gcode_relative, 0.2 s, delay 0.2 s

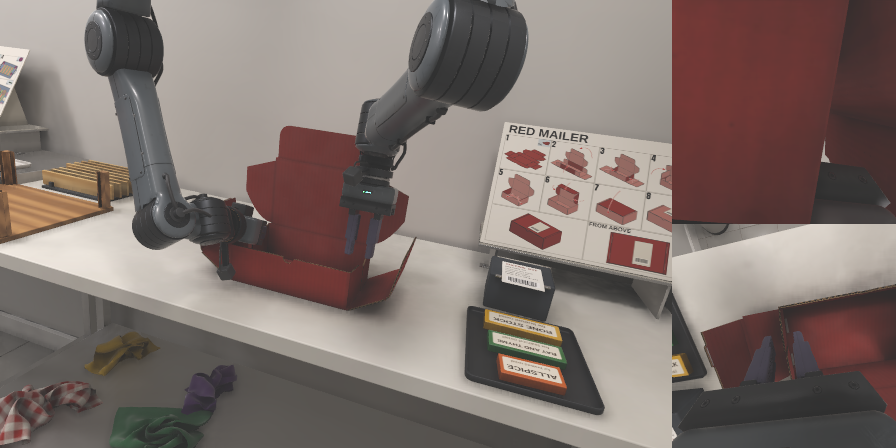R 177 -130 107, -20 0 -98, 0 100 0, 28. L 240 110 71, 93 0 -36, 0 100 0, 2. Base. Camera -574 -298 398, 91 27 -31, 31 -94 11

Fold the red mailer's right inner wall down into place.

T1 G91 G1 X8.2 Y-20.2 Z15.1 A0.1 B-12.5 C-0.1 S56.9
T2 G91 G1 X0.0 Y0.0 Z0.0 A0.0 B0.0 C0.0 S0.1
